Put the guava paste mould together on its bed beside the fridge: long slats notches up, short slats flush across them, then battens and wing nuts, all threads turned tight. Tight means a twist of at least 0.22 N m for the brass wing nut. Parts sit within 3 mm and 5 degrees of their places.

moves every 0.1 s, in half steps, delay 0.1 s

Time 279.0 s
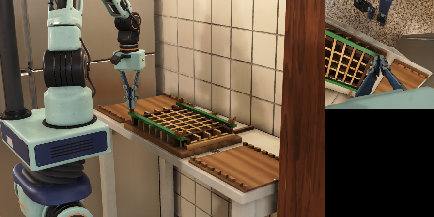C517 R470625679500600499404500528003e435492629

hold
R496498499500452500540
R496498499500406500540
R498500500500386502540
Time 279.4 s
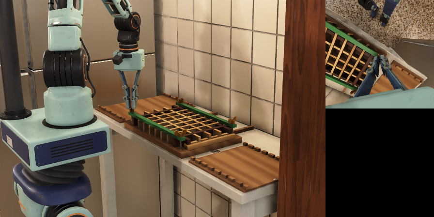C517 R469625679500600499400500495018e437492628

R500500500500388502500
R502500500500390500500
R500500500500388500500
R500500500500386500500
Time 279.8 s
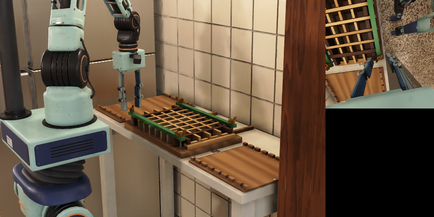C517 R469625679500600499438499422048e441491626

R502500500500390500500
R500500500500388500500
R500500500500390502500
R500500500500388502500
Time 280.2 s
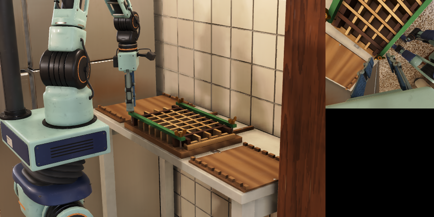C517 R469625679500600499516499401048e445491624

R500500500500388500500
R500500500500388500500
R500498500500390500500
R502500500500390500500
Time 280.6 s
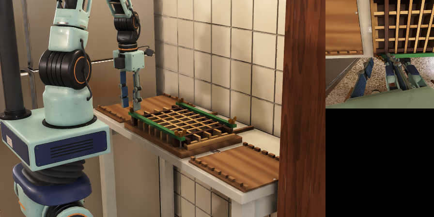C517 R469625679500600499584499446048e449491623

R500500500500390502500
R500500498500388502500
R500500500500390500500
R500500500500388500500
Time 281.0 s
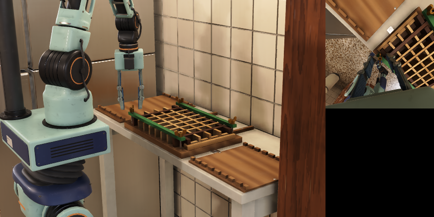C517 R469625679500600499596500527048e453491621

R500500500500390500500
R500500500500388500500
R500500500500388500500
R500500500500390500500
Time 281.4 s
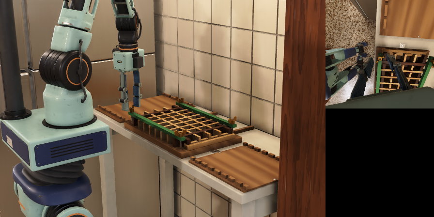C517 R469625679500600499536501593048e458492619

R500500500500390500500
R500500498500388502500
R502500500500390502500
R502500500500390500500
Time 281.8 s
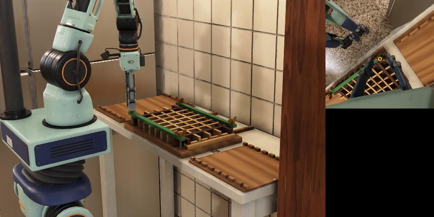C517 R469625679499600499454501589048e464493617

R500500500500388500500
R500500500500390500500
R500500500500398500500
R500500500500436500500
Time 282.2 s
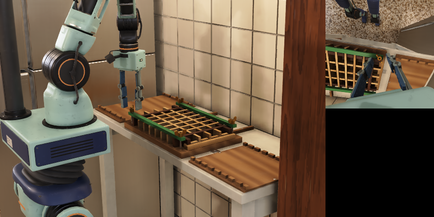C517 R469625679500600498407500537048e470495615

R500500500500478500500
hold
hold
R500502500500514500460
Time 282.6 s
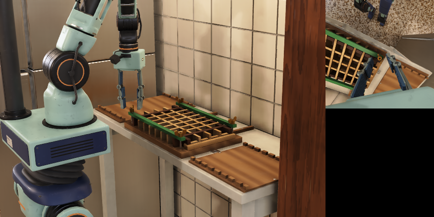C517 R469625679500600498404500528048e471496615

R500502500500532500460
R500502500500564500460
R500500500500594500462
R498500500500606500500
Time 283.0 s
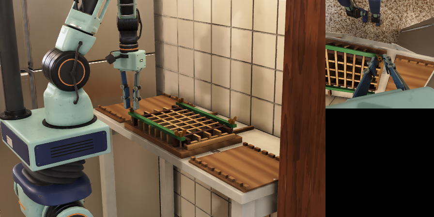C517 R469626679499600498426501567012e468494617

R498498500500610500500
R498500500500610500500
R498500500500608498500
R498500500500610498500
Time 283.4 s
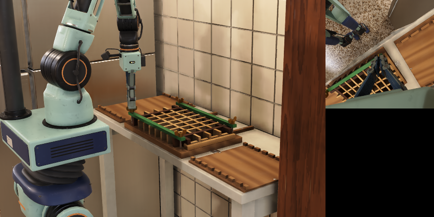C517 R469626679499600499509501600003e461493618

R498500500500610500500
R498498500500608500500
R498498500500608500500
R498498500500608500500
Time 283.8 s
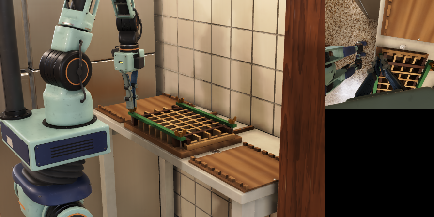C517 R469626679499600500579501562003e456492620

R498498500500610500500
R498498500500610500500
R498498500500610500500
R498498500500610500500
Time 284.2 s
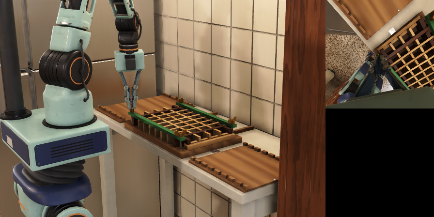C517 R469626679500600500600500495003e452491621

R498498500500610500500
R498498500500608500500
R498498500500610500500
R498498500500610500500
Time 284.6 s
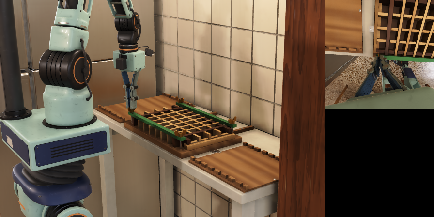C517 R469626679500600499556499417003e448491623

R496498499500610500500
R496498499500610500500
R496498499500610500500
R496498499500608500500
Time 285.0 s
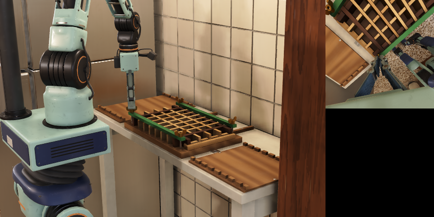C517 R470626679500600499487499401003e444491625

R496500499500610500500
R496500499500612500500e475502511
R496500499500610500500
R496500499500608500500
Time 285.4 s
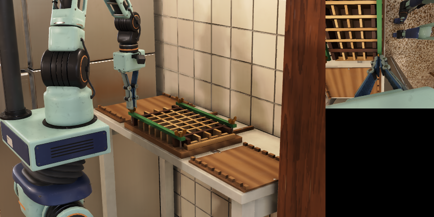C517 R470626679500600499413500451003e440491627

R496500499500608500500
R496500499500610502500
R496500499500602502500
R496500499498562500500
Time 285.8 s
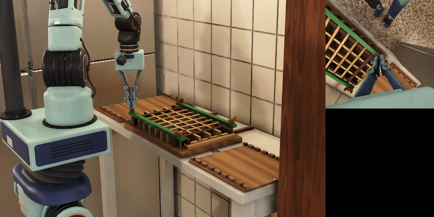C517 R470626679499600499402500518003e436492629

R496500499498522500500
hold
hold
R496500499500452502540
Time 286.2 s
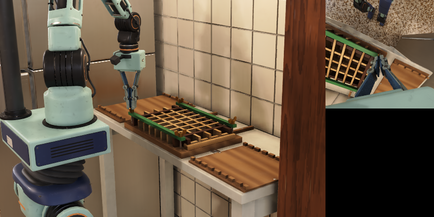C517 R470626679500600499403500525003e435492629

R496500499500404502540
R496500499500388500540
R500500500500386500532
R502500500500386500500
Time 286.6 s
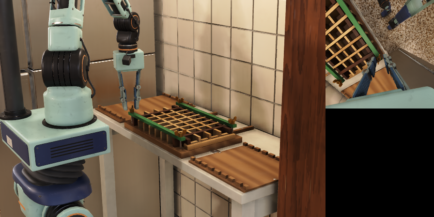C517 R469626679500600499411500454041e439491627

R502498500500390502500
R500498500500390502500
R502500500500390500500
R500500500500388500500
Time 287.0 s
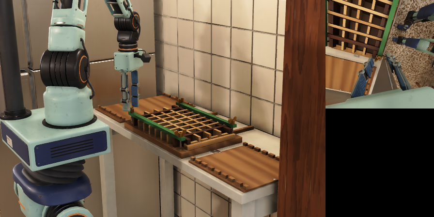C517 R469625679500600499475499403047e443491625

R500500500500390500500
R500500500500388500500
R500500500500390502500
R500500500500390502500
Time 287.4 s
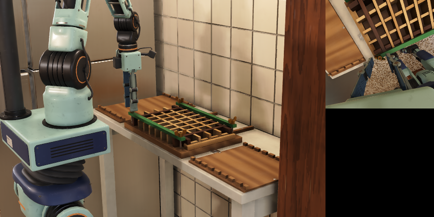C517 R469625679500600499555499417047e447491623

R502500500500390500500
R500500500500388500500
R500500500500390500500
R500500500500388500500
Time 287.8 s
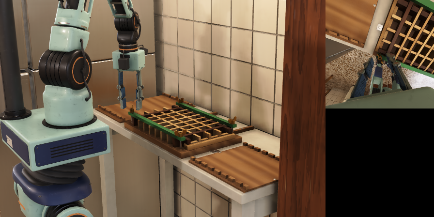C517 R469625679500600499599500484047e451491622

R500500498500388500500
R500500498500390502500
R500500500500388502500
R502500500500390500500
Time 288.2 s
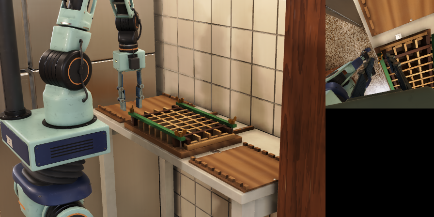C517 R469625679499600499577501563047e456491620

R500500500500390500500
R500500500500388500500
R500500500500390500500
R500500500500388500500
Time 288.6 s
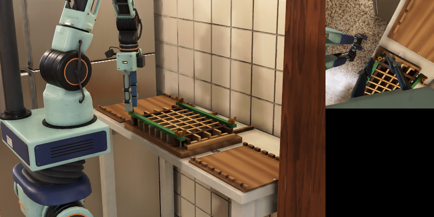C517 R469625679499600499505501600047e461492618

R500500500500388500500
R502500500500388500500
R500500500500390500500
R500500500500388500500
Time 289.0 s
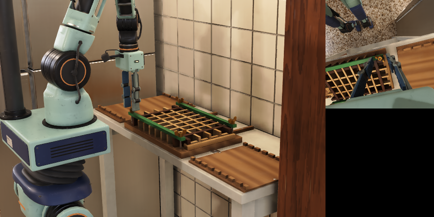C517 R469625679500600499422501563047e467494616

R500500500500396502500
R502500500500436502500
R500500500500478500500
hold
